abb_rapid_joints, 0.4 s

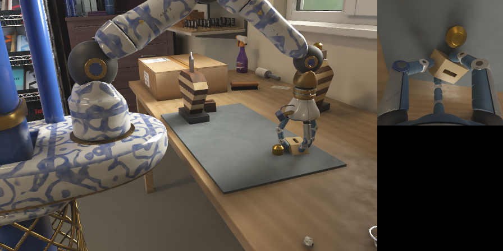R joints -2 54 -18 83 23 47 -98, 597 -79 25, 0 3 -100, 28 96 3, 41, tips 0 -21 142, 30 11 145, -30 10 145. Torso joints 492. Base. Camera 28 -791 431, 29 89 -36, 94 -33 -4
MoveAbsJ [-2.5,53.7,-18.2,82.7,22.6,47.4,-98.2], vmax, fine, tool0;
g_MoveTo 40.6;
Set_thumb [0.0,-21.0,141.8];
Set_index [30.5,10.6,145.4];
Set_middle [-29.8,10.4,144.9];
Set_torso [491.5];
Set_base [0.0,0.0,0.0];

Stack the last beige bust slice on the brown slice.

MoveAbsJ [-3.7,49.3,-18.9,83.7,21.0,50.6,-96.8], vmax, fine, tool0;
g_MoveTo 25.6;
Set_thumb [0.0,-20.0,141.6];
Set_index [10.5,6.9,138.4];
Set_middle [-10.2,6.1,138.0];
Set_base [0.0,-0.1,0.0];
